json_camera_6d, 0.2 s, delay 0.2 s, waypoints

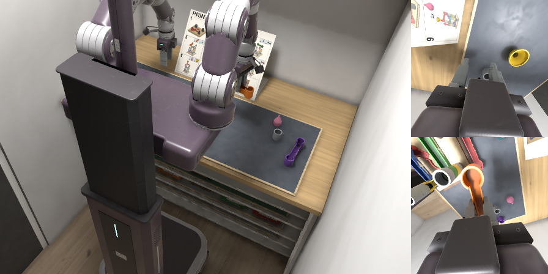R 128 -194 1449, -6 70 71, 68 -50 54, 20. L -177 -349 1711, -6 70 71, -31 66 -68, 48. Base. Camera 1111, 6 -70 -72
{"right": {"position": [0.128, -0.194, 1.449], "rotation": [-0.732, -0.516, 0.446, 0.679, -0.496, 0.540], "gripper": 0.020}, "left": {"position": [-0.177, -0.349, 1.711], "rotation": [0.950, 0.259, -0.176, -0.308, 0.664, -0.681], "gripper": 0.048}, "base": [0.000, 0.000, 0.000]}

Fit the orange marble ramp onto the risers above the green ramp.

{"right": {"position": [0.069, -0.203, 1.439], "rotation": [-0.978, -0.185, 0.099, 0.201, -0.690, 0.695], "gripper": 0.000}, "left": {"position": [-0.176, -0.349, 1.711], "rotation": [0.952, 0.254, -0.170, -0.301, 0.670, -0.679], "gripper": 0.048}, "base": [0.000, 0.000, 0.001]}
